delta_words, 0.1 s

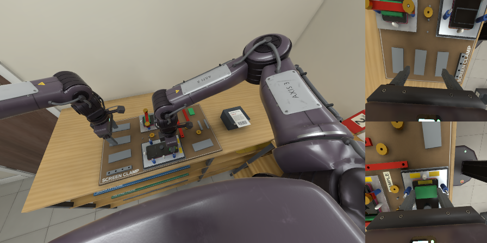R -54 556 267, 0 100 0, 28 0 -96, 55. L -322 507 292, 1 100 0, 28 0 -96, 83. Base. Camera 626, 0 81 59, 100 0 0

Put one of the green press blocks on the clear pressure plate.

R left 1 down 2 close 10 L right 0 tipaway 0 B500500500
